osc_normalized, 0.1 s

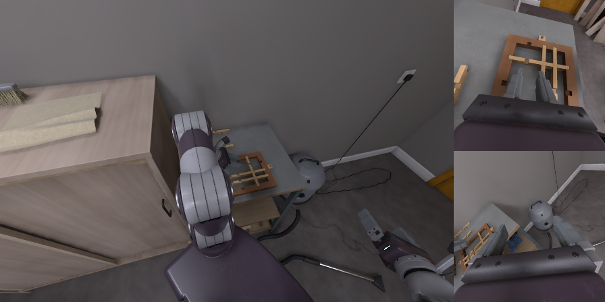R 421 -135 1017, 79 43 -45, 36 -90 -24, 94. L 360 379 871, 69 -38 -62, -48 -88 0, 30. Base. Head 47 49. Camera -7 57 1513, 45 48 -76, 73 -68 0

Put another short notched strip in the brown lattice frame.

[0.001, 0.003, 0.000, 0.000, 0.000, 0.000, -1.00, 0.035, 0.164, 0.011, 0.014, 0.027, 0.010, 0.36, 0.000, 0.000, 0.000, 0.000, 0.000]
